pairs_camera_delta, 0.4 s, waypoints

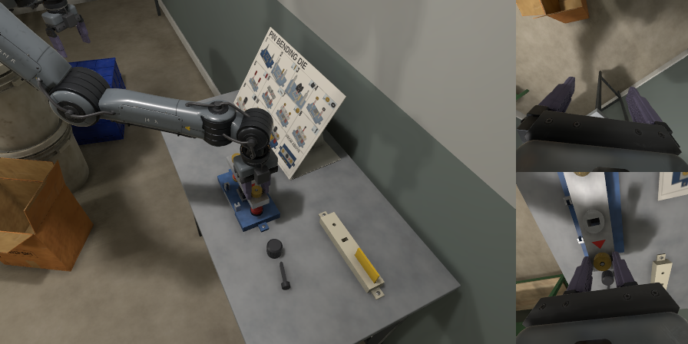R -5 46 879, 1 65 76, 91 -31 26, 38. L -625 -428 1164, 1 65 76, 45 -68 58, 94. Base. Camera 818, -1 -65 -76

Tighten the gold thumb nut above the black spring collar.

R: position x=+1 y=+0 z=+0 rotation rx=-0.2 ry=-31.1 rz=-36.5 | L: position x=+0 y=+0 z=+0 | base forward=+0 left=+0 turn_left=+0.0
